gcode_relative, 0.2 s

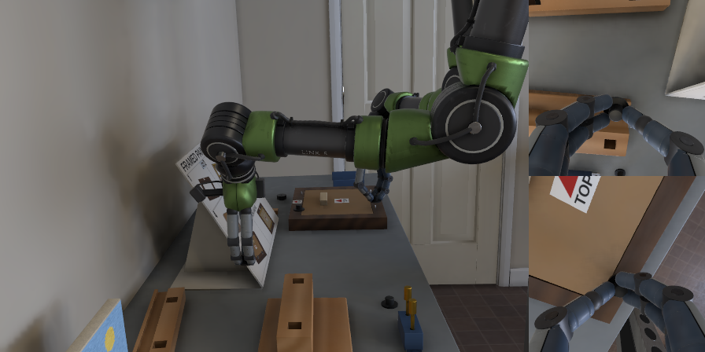R 221 -428 69, -6 -3 -100, -86 -50 7, 3, tips 0 -11 144, 12 7 144, -12 13 146. L 496 75 122, 0 0 -100, 0 -100 0, 11, tips 0 14 144, 12 -13 147, -12 -14 147. Base. Camera 361 930 476, 10 -96 -24, -99 -9 -6

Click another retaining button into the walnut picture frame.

T1 G91 G1 X0.0 Y-0.2 Z-4.5 A-0.5 B0.1 C-0.5 S0.0
T2 G91 G1 X0.0 Y0.0 Z0.0 A0.0 B0.0 C0.0 S0.0
